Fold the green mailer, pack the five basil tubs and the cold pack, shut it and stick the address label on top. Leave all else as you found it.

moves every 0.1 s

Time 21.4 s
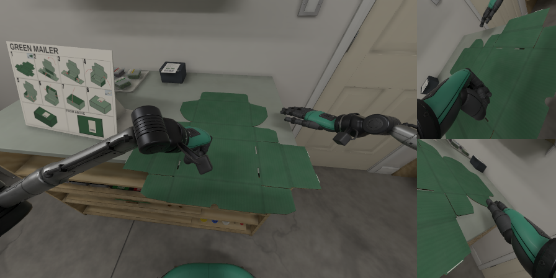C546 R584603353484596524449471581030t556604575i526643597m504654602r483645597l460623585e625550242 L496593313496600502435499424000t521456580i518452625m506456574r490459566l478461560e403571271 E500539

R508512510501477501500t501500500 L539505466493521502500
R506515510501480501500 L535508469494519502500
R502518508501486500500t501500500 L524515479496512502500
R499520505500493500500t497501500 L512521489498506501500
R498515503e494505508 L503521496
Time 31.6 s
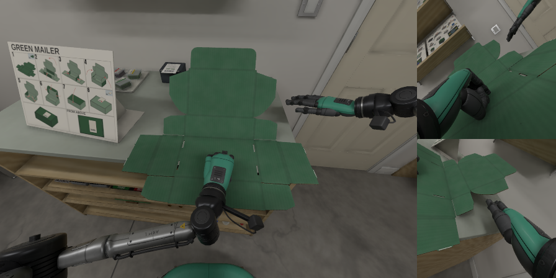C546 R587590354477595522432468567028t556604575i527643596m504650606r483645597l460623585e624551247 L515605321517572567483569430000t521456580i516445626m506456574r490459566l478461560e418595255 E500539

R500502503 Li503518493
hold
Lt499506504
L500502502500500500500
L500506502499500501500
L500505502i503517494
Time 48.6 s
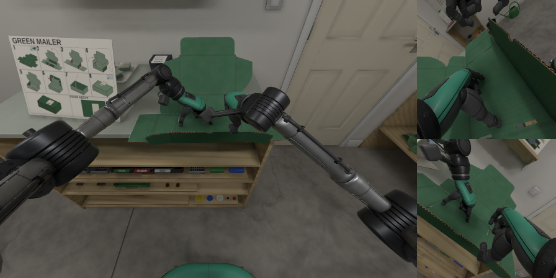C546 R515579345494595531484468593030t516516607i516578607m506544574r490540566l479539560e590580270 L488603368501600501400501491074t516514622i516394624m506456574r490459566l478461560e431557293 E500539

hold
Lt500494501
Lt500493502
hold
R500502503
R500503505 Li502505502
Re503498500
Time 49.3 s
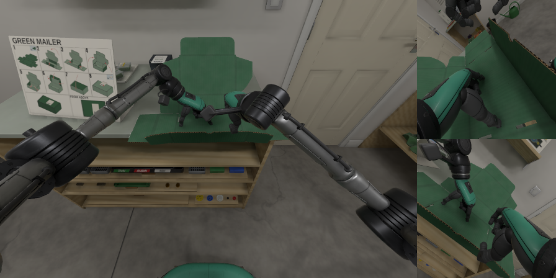C546 R515579345495595530484470594030t516516607i516578607m506544574r490540566l479539560e590579271 L488603368501600501400501491074t515514622i516394624m506456574r490459566l478461560e431557293 E500539

Lt500493501
R500502502500500500500
R500502502
Lt500493502
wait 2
Li502506502
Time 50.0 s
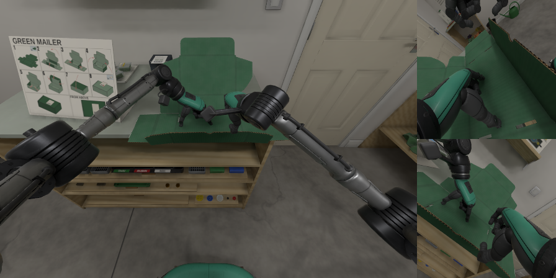C546 R515580346495595530484469594030t516516607i516578607m506544574r490540566l479539560e590579271 L488603368501600501400501491074t515514622i515394624m506456574r490459566l478461560e431557293 E500539

hold
hold
R509502511498501500500t499495507i499505508 Lt499493501i501506502
R520501522497502500500t499497503i499503504
R532501533495503500500t499493509i499507510
R540501541493503499500t500496506i500503506
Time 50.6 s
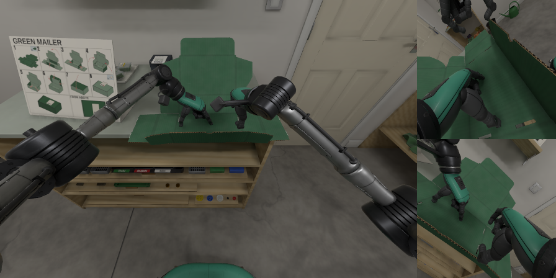C546 R523580353496596527486473595037t515512612i515583614m506544574r490540566l479539560e592577272 L488603368501600501400501491074t515514622i515393623m506456574r490459566l478461560e431557294 E500539

R545500545493504499500t500494509i500507511
R546500546493505500500t500497505i500501503 Li502508503
R546501545493505500500t500496505i500505505
R545501545493504499500t500497503i500501501
R544501545494504499500t499493503i500507502 Li502508503
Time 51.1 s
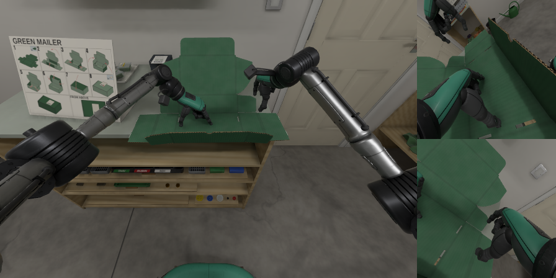C546 R546579375499599514493486599048t515504623i515591625m506544574r490540566l479539560e592569278 L488603368501600501400501491074t515514622i515394623m506456574r490459566l478461560e431557293 E500539

R541503544494505499500t501489502i501509501
R530514538495505499500t502487500i501514499
R518525531496506499500t501489498
R503533524497507499500
R491535518498507499500t499497499
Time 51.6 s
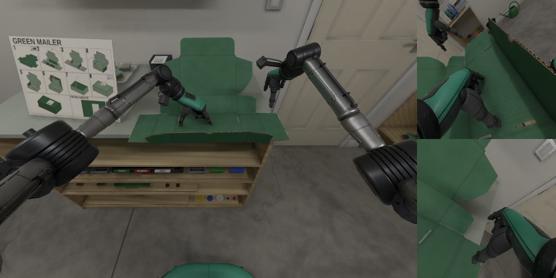C546 R559587391500600504503496600070t516489623i515603625m506544574r490540566l479539560e583562287 L488603368501600501400501491074t515514621i515394624m506456574r490459566l478461560e431557293 E500539

R478527511499506500500 Li503508503
R470517506500505500500
R467509501501506499500e486503503
R468507496502508499500
R474504491505510499500
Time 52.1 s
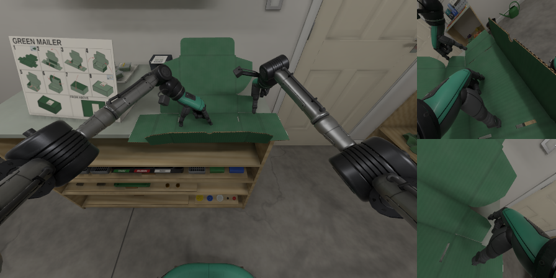C546 R545594393501600505514495599071t515488623i516603625m506544574r490540566l479539560e575564289 L488603368501600501400501491074t515514621i515394624m506456574r490459566l478461560e431557293 E500539

R481503488507513498500 Li502509503
R486502487509515497500i500502499
R486502487509515497500
R487504486509515496500
R488507486508515495500i501497501
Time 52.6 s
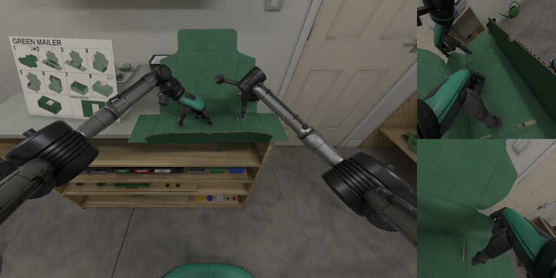C546 R538593386509597521539477589074t515488623i514609622m506544574r490540566l479539560e574571285 L488603368501600501400501491074t515514621i515394624m506456574r490459566l478461560e431557293 E500539

R489511488508512495500
R490514492507509495500i502494502
R493517495505505496500i503493503
R494518498502501497500i503491504
R496516500500499498500i503489505
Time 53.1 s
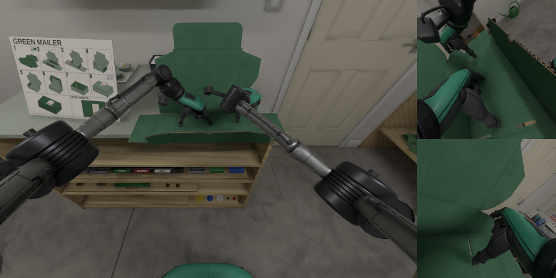C546 R536595382520592534550461577076t515488623i514613620m506544574r490540566l479539560e571575284 L488603369501600501400501491074t515514621i515394624m506456574r490459566l478461560e431557294 E500539

Ri504486506
Ri504483506
Ri504481507 Li503509503
Ri503480507
R499511502i501485505
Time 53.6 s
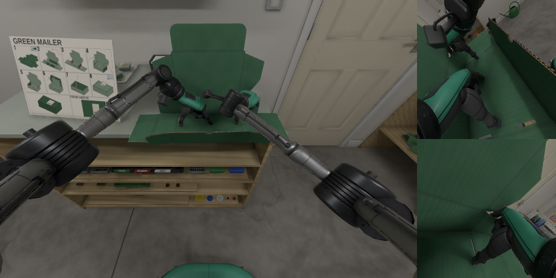C546 R535597382520592534549460577070t515488623i517601625m506544574r490540566l479539560e571576283 L488603368501600501400501491074t515514621i515394624m506456574r490459566l478461560e431557293 E500539

R499511502
R499514502i500494502
R499517502i500494501
R499519502
R500521502i500494501m500500501 L499519500
